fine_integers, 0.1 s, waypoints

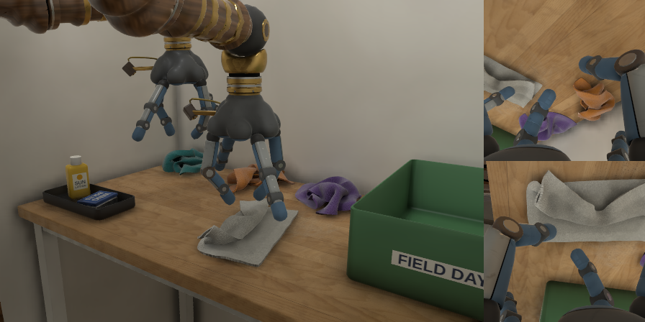R 420 -123 101, 1 0 -100, 79 -61 0, 36, tips 0 -28 178, 145 0 158, 0 27 178, -143 0 160. L 544 116 178, 4 -1 -100, -1 100 -1, 53, tips 0 40 179, 146 0 158, 0 -32 179, -143 0 160. Base. Camera -181 -481 339, 83 50 -25, 52 -86 0
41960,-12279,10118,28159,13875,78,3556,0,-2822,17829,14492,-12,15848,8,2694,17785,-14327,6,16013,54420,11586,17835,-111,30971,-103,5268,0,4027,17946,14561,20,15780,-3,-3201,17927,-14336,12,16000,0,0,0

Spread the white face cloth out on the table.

41552,-12603,9839,28766,12575,58,3944,0,-3014,17930,14582,-12,15746,8,2973,17930,-14601,4,15797,56662,9603,17082,-609,30570,-147,4087,0,3276,17734,14531,23,15796,-2,-2541,17673,-14590,14,15790,0,19,3
